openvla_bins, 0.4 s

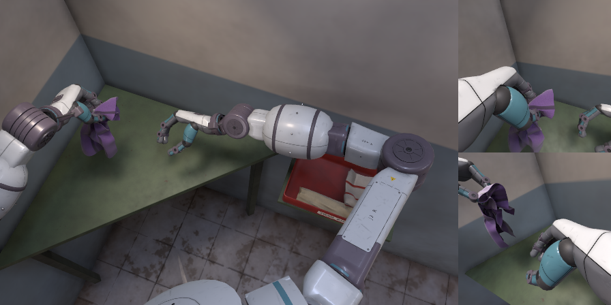R -190 -25 1219, -65 68 33, -57 -73 38, 32, tips 21 32 153, 30 84 154, 6 84 154. L -358 -104 1085, 40 27 87, 31 86 -41, 1, tips 23 -52 150, 30 -73 154, 6 -73 153. Base. Camera 1286, 0 -43 -90

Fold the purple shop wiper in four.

96 123 126 116 106 121 68 128 128 128 128 128 128 128 128 128 128 128 128 128 128 128 0 128 128 128 128 128 128 128 128 128 128 128 128
